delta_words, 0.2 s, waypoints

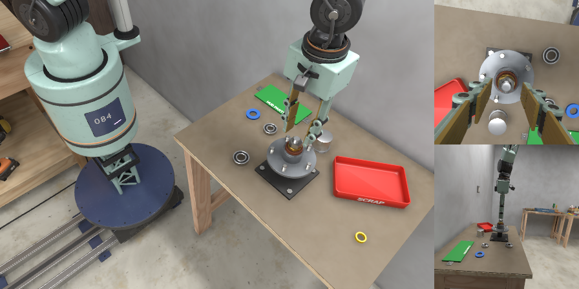R 210 611 537, 0 100 0, -66 0 75, 54. Base. Camera 805, 0 78 63, 100 0 0

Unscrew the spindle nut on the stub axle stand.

R down 21 close 7 B500500500
